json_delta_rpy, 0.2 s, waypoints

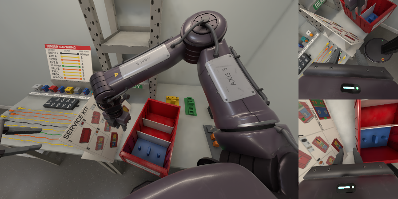R 426 -8 180, -1 0 -100, -71 -71 1, 30. L 424 263 304, 22 -61 -77, -97 -7 -22, 50. Base. Head -24 45. Camera 131 -29 645, 64 -29 -71, -41 -91 0

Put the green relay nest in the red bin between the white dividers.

{"right": {"position": {"x": -1.8, "y": -1.7, "z": 1.1}, "rotation": {"roll": 0.1, "pitch": -0.1, "yaw": 0.0}}, "left": {"position": {"x": -2.1, "y": -1.7, "z": 1.6}, "rotation": {"roll": 0.1, "pitch": -0.1, "yaw": 0.0}}, "head": {"pan": 0.1, "tilt": 0.0}}
